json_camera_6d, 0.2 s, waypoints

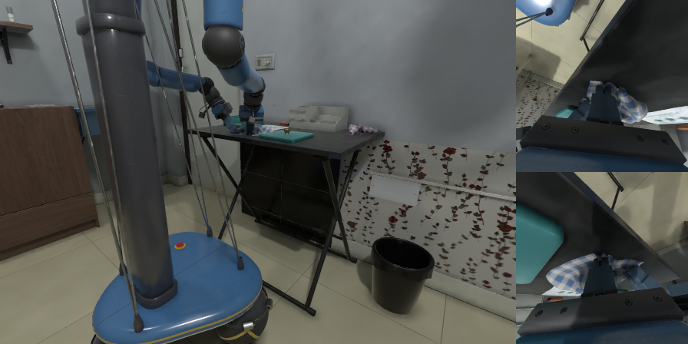R -39 -178 1072, -12 63 77, -97 7 -21, 2. L -109 -190 1108, 53 83 15, 22 -31 93, 2. Base. Camera 922, 0 -95 -31
{"right": {"position": [-0.039, -0.178, 1.072], "rotation": [0.189, 0.776, -0.601, -0.974, 0.072, -0.213], "gripper": 0.002}, "left": {"position": [-0.109, -0.190, 1.108], "rotation": [-0.818, 0.460, 0.346, 0.217, -0.311, 0.925], "gripper": 0.002}, "base": [0.000, 0.000, 0.000]}

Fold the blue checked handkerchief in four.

{"right": {"position": [-0.033, -0.205, 1.066], "rotation": [0.191, 0.770, -0.609, -0.974, 0.070, -0.216], "gripper": 0.000}, "left": {"position": [-0.108, -0.219, 1.107], "rotation": [-0.819, 0.462, 0.340, 0.216, -0.301, 0.929], "gripper": 0.004}, "base": [0.000, 0.000, 0.000]}
